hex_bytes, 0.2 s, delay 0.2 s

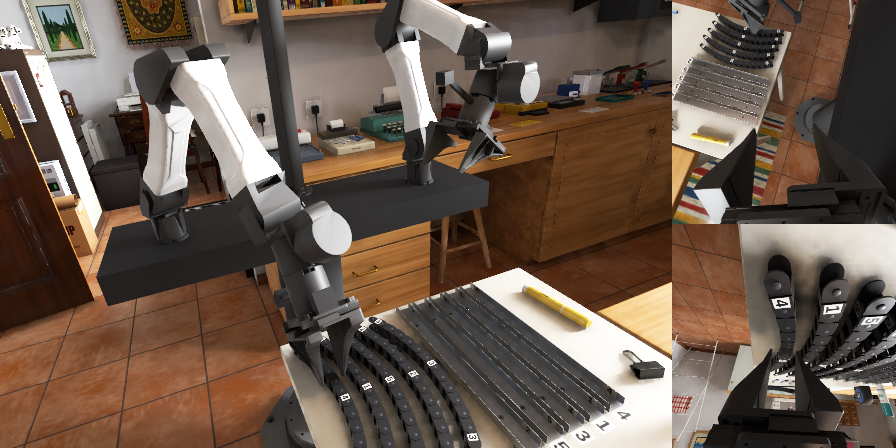R -47 427 421, 29 80 -53, 88 0 48, 31. L 183 230 731, -43 83 -34, -68 -5 73, 75. Camera 1206, -4 42 91, 100 9 0

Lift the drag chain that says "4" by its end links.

80080080080080080095F800800800800800800000
